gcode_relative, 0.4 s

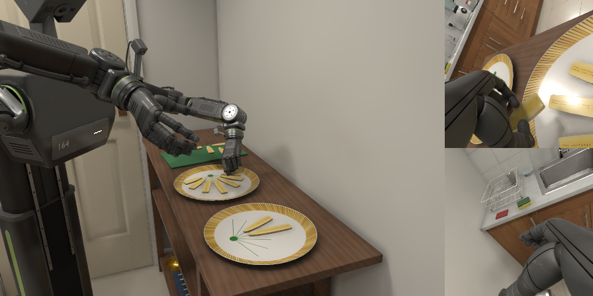R 533 -126 1205, 73 53 -43, 47 -85 -25, 81, tips 13 -10 103, 18 89 104, 3 90 105, -11 90 102, -24 88 86. L 387 364 890, 20 2 -98, -8 100 0, 11, tips 14 -23 91, 15 -55 92, 5 -38 54, -9 -35 48, -18 -34 44. Base. Camera 851 -660 1379, -41 85 -33, 90 43 -3

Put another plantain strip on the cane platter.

T1 G91 G1 X-0.3 Y-0.1 Z0.1
T2 G91 G1 X28.0 Y-61.0 Z1.5 A-0.2 B-0.6 C-20.5 S0.0
